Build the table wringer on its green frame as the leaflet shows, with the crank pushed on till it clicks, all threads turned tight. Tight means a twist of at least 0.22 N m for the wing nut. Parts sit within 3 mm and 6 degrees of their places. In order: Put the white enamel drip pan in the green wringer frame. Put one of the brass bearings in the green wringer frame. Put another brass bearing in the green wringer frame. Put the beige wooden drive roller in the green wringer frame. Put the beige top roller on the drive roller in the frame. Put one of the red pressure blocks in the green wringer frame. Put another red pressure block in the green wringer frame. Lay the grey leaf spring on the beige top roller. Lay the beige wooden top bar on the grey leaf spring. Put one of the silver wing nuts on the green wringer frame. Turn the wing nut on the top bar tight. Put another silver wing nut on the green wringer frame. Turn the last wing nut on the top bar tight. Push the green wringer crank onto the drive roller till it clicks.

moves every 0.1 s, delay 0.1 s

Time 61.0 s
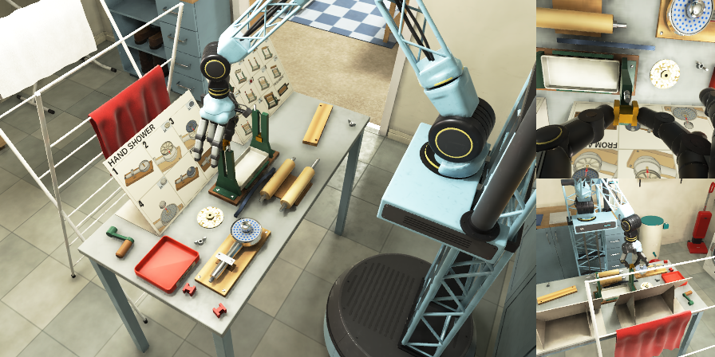C547 R465728507499600496452496413024t500475676i530595676m500522678r470596676e556588509

hold
R500502499
R500504499
R500504499499501500500
R500502499
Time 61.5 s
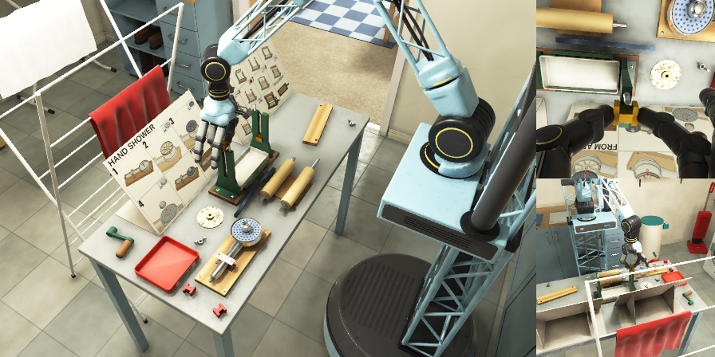C547 R465730507499600496451496413024t500475676i530595676m500522678r470596676e556588510

R501501500
R501501501
R500501500
hold
R500501499
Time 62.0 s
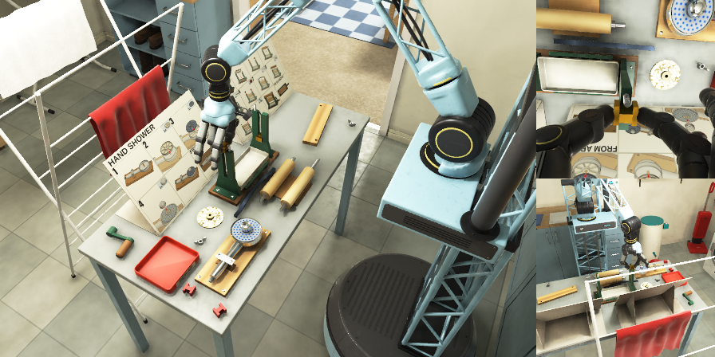C547 R465731507499600496451496413024t500475676i530595676m500522678r470596676e555589510

R500501500
hold
hold
R501500500
hold
hold
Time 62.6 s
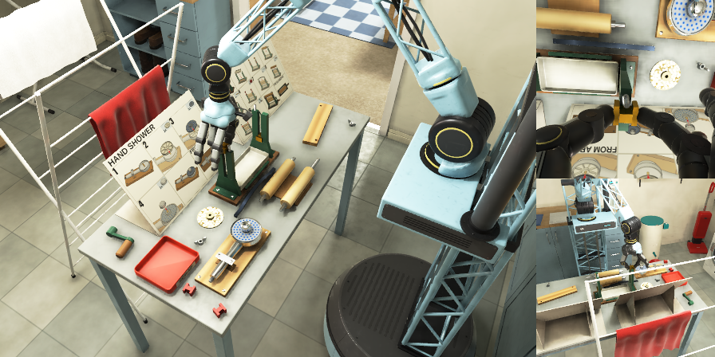C547 R465731507499600496451496413024t500475676i530595676m500522678r470596676e555589510

hold
R500508500499500499500
R499517501498500496500
R499519501496500492500
R498516501494500490500
R499515501492500487500
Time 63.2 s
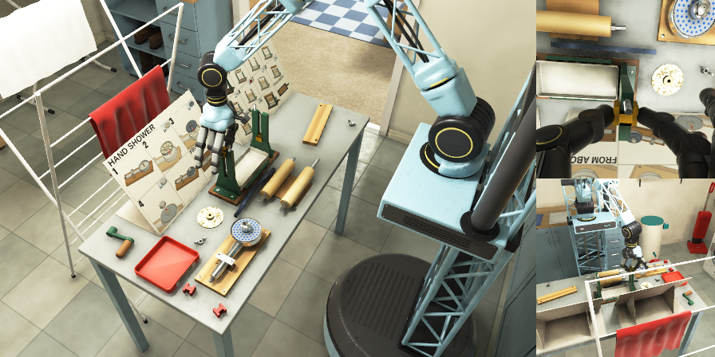C547 R465737507505600492451496413024t500475676i530595676m500522678r470596676e550594513

R498517501491500485500
R497518501491500485500
R498518501492500485500
R499518502492500485500
R498520501491500485500
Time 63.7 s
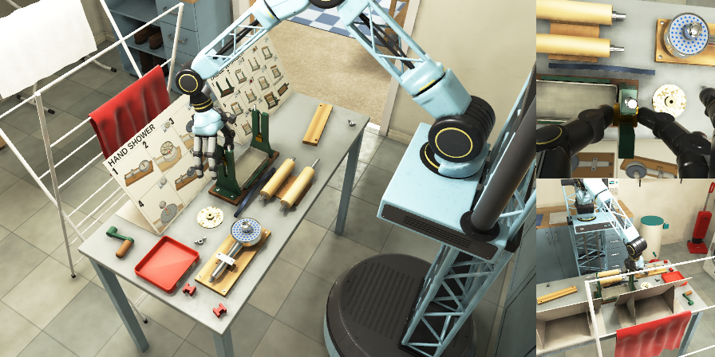C547 R464745507530593478450496414024t500475676i530595676m500522678r470596676e537613522

R499523500492500486500
R499525500493500488500
R499525500496500492500
R500523500498500496500
R500516499
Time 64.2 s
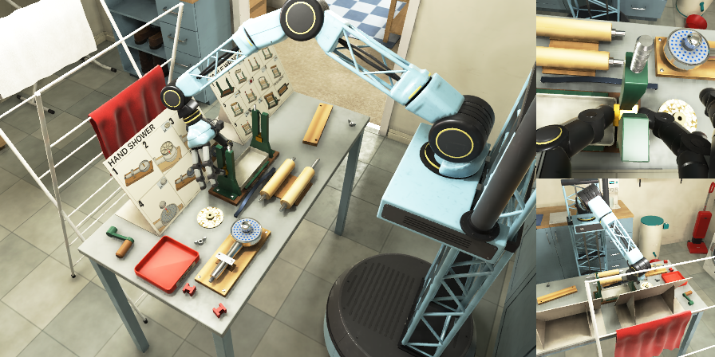C547 R463758507551579466449496414024t500475676i530595676m500522678r470596676e524640526

R499509498
R499505498500500500500
hold
hold
R500502498i500499500m500489496r500499500
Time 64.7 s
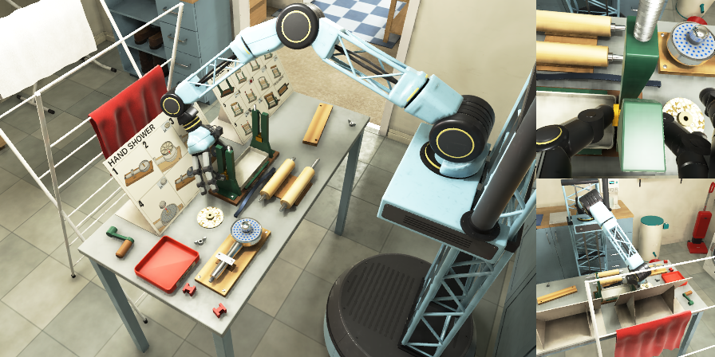C547 R463762507551579466449496414024t500475676i530595676m500522678r470596676e523642526

Rt500500501m500497500
Rt500475508i500498501m500518506r500497501
Rt500450505i500497501m500552504r500497501
Rt500439499i500497502m500556502r500496502
Rm500540497r500497501
Rt500473493m500524495
